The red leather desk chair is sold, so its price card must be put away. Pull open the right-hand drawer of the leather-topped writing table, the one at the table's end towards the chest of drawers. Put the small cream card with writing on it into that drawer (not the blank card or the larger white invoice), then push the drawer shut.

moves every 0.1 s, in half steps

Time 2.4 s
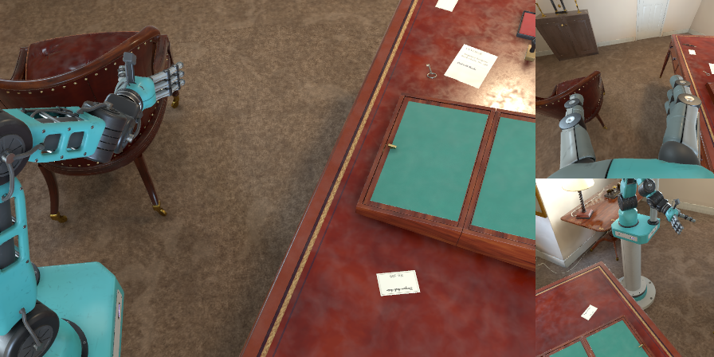C555 R432722477516533593599498484106t500436622i519562623m500562623r481562623

hold
Ri500502499r500502499
Ri500509496r500509496
Ri500512494r500512494
Ri500519488r500519488
Ri500515490r500515490
Ri500511492r500511492
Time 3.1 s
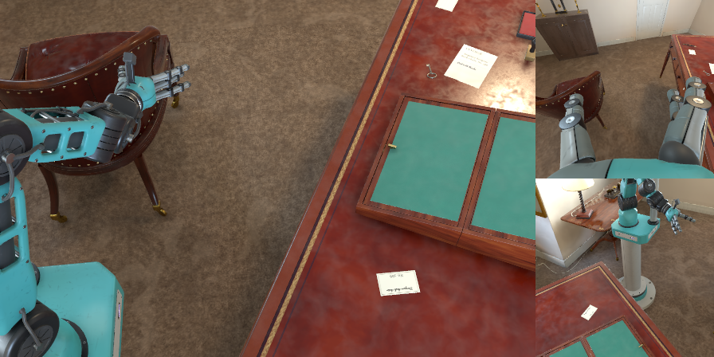C555 R432722477516533593599498484106t500436622i519580614m500562623r481580614

Ri500506495r500506495
hold
hold
R506508499498502502500t500504500m500496500
R513522496494506503500t500505500m500495500
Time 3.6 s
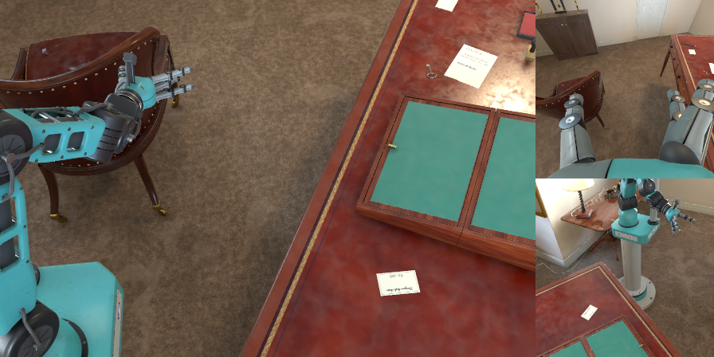C555 R432723477516533593599498483106t500437622i519586609m500561623r481586609

R525544493487512506500t500508500m500492500
R537568489482520511500t500509500m500492500
R548582487478526514500t500510500m500490500
R552588486478528514500t500509499m500490499
R552590484478532514500t500507499m500490499
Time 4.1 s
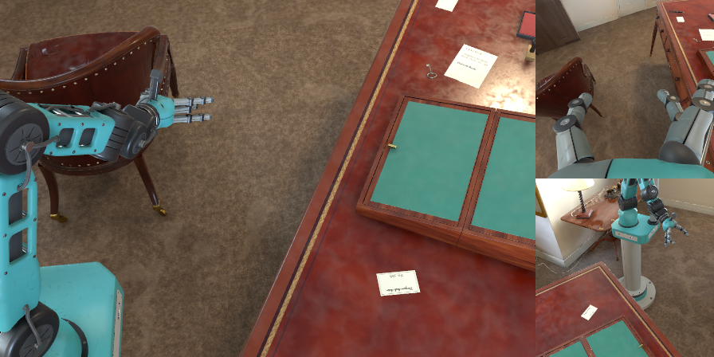C555 R443741474528550582594504465084t500449622i519586609m500548623r481586609

R552590484480534512500t500506500m500489500
R552590486482536511500t500506500m500489500
R552590486484538511500t500507500m500489500
R550588487485540509500t500508500m500495500
R552590486487542506500t500509500m500496500
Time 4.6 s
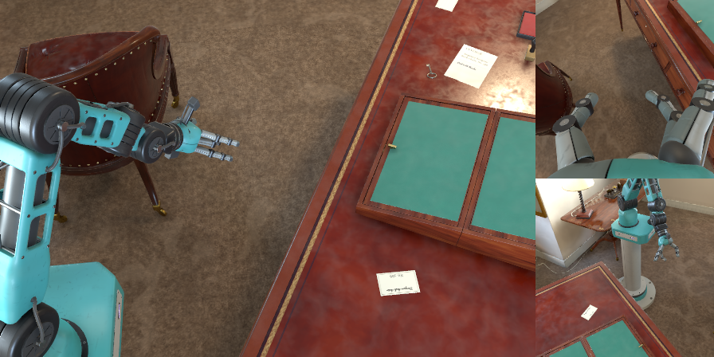C555 R456763471544565563579506439062t500457622i519586609m500534623r481586609

R551590489489544506500t500509500
R552592486491546506500t500504500m500499500
R552592486492548503500t500504500i500498501m500486498r500498501
R552590486494548501500t500496500i500501500m500499500r500501500
R551592489496548499500t500500499
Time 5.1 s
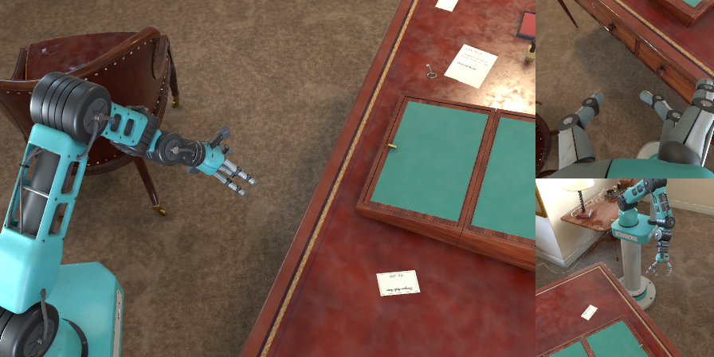C555 R472790466562572531543503410047t500464622i519585609m500525622r481585609

R553592488499550496500t500503500
R553590488501550494500
R552592486501550494500t500504500
R550590487503550491500
R553590488504550489500
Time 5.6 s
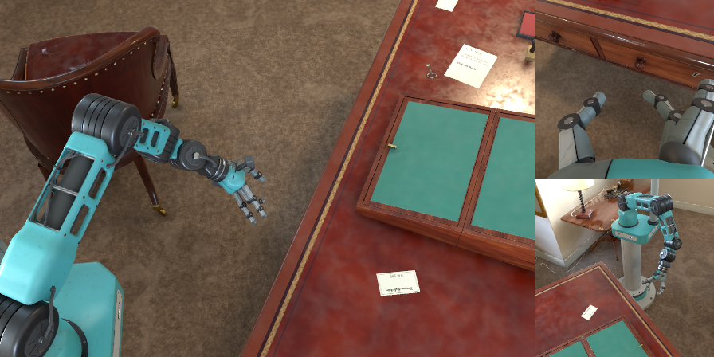C555 R486815463572569500497502400049t500467622i519587608m500530623r481587608

R551586489506548487500
R549584489508546486500
R539570493508538486500
R528546495504526491500
R516526497503514495500
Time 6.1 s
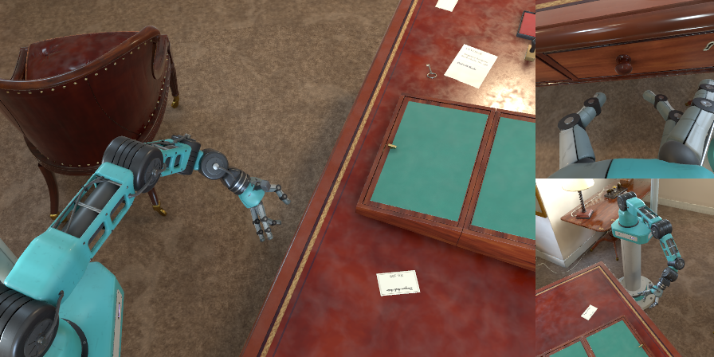C555 R497834460574563476463509408048t500467622i519587608m500530623r481587608

R508510499502506498500
hold
hold
hold
hold
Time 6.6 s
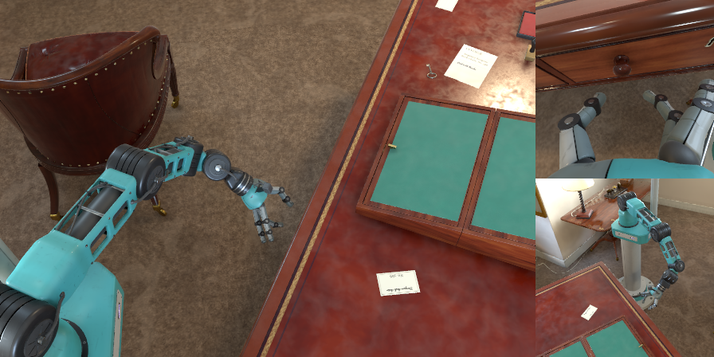C555 R499836459574562473459510409048t500467622i519587608m500530623r481587608

R512504498t500502500m500499500
R525508493t500505499i500499501m500492499r500499501
R538512487t500501500m500499500
R544514484t500504500m500497500
R543512482t500503500m500496500
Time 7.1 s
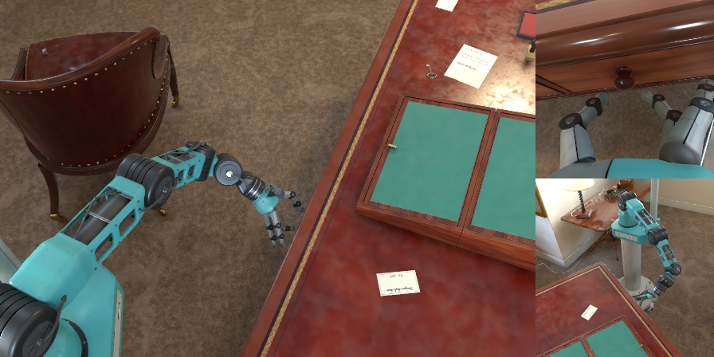C555 R507838457574562473459510409042t500471622i519586609m500527623r481586609

R538510485t500511498i500497503m500483496r500497503
R532506488500498498500t500502500i500501500m500498500r500501500
R525504489t500503500m500500501
R515500495t500504499i500500499m500494499r500500499
Rt500506499i500499501m500490498r500499501
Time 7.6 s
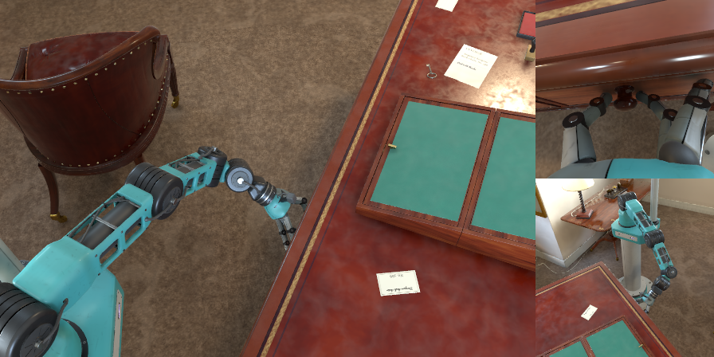C555 R513839454575561474460510409030t500476621i519585610m500521623r481585610

Rt500507499i500498502m500489497r500498502
Rt500500501i500503497m500503501r500503497
Rt500502501
Rt500508498i500502498m500486496r500502498
Rt500520491i500499501m500468484r500499501
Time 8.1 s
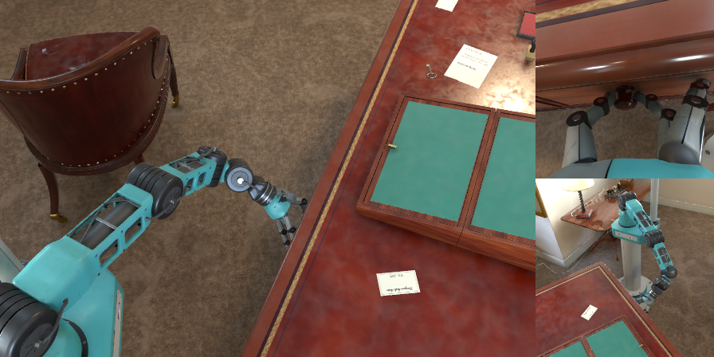C555 R513839454575561474460511409020t500482621i519583611m500516622r481583611

Rt500524488i500497503m500463478r500497503
Rt500525487i500495504m500463475r500495504
Rt500525486i500495504m500463474r500495504
Rt500526486i500495503m500462473r500495503
Ri500496503r500496503
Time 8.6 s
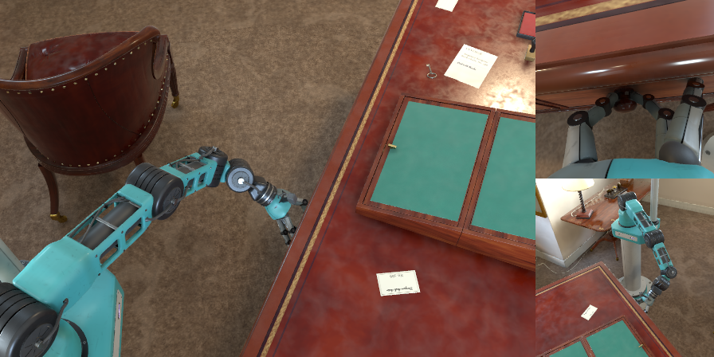C555 R514839454575561474459511409015t500484620i519579615m500513622r481577616

hold
Ri500495504r500496502
R491502506i500496502r500499501
R483502509
R466502516500498502500i500497502r500498501
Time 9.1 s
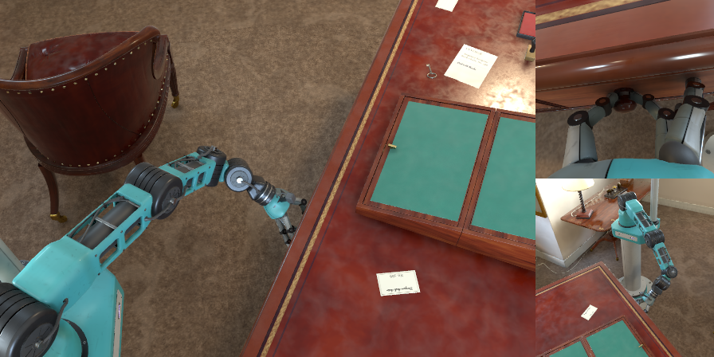C555 R512839454575561473459511410014t500484620i519577616m500513622r481575618

R447502524i500494504r500499501
R430502531501498504500
R419502537i500495503r500499500
R412502540501496504500r500501500
R409502539501496506500
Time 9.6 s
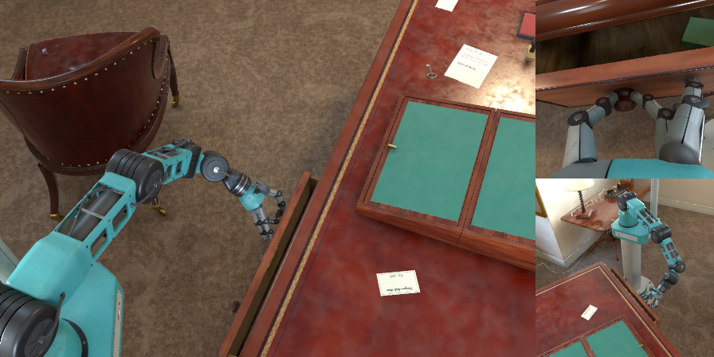C555 R495839462574563474459511410014t500484620i519576616m500513622r481573619

R409502539i500495503r500498501
R409502539501498504500
R409502539503496504500
R411502538503496506500
R411502538i500494503r500498501
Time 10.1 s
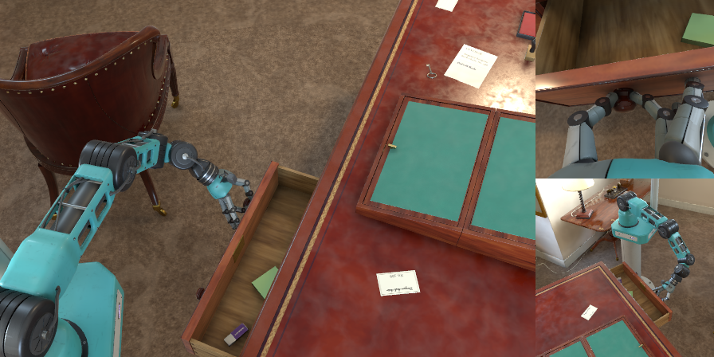C555 R473839471571565475458511410014t500484620i519576616m500512622r481570620

R409502539501496504500
R411502538501496506500
R419502535
R434502528501496504500
R451504521
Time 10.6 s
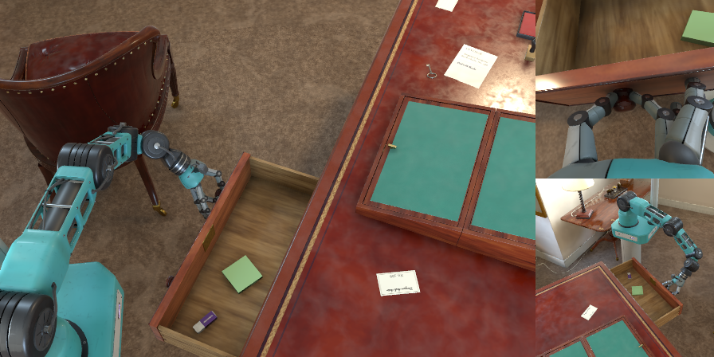C555 R454839478570567475458511410013t500484620i519576616m500512622r481569621

R470504514
hold
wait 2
Rt500520491m500468482r500498501
Rt500508500i500492505m500484494r500497501
Rt500484507i500491505m500515506r500496502
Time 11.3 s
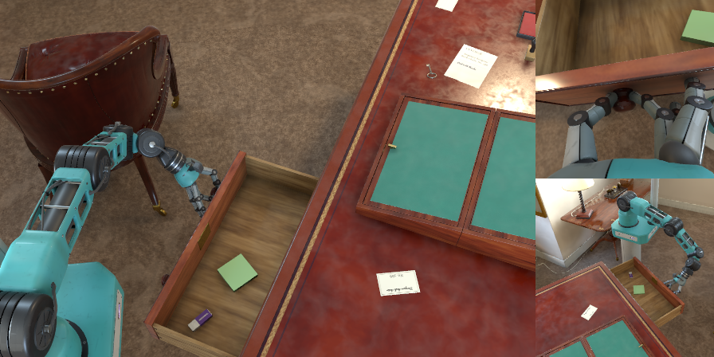C555 R452839479570567475458511410015t500483621i519575616m500512622r481568621

Rt500460504i500491506m500536505r500495502
Rt500458500i500490505m500547500
Ri500491504
Rt500482495i500491504m500522495
Rt500488496i500490504
